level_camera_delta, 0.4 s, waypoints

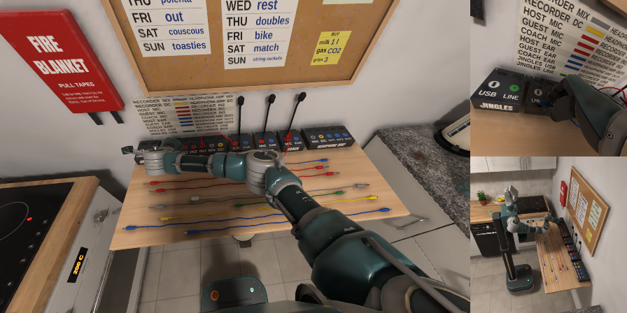R -281 567 462, -26 93 27, 19 -22 96, 1, tips 15 35 125, 16 58 125, 6 44 68, -10 41 61, -21 40 55. Base. Head -7 52. Camera 1547, 0 78 62, 100 0 0

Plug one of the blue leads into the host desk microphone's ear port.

R503504501507492535499t500503499i500497499m500500501r500500500l500500501 B500500500
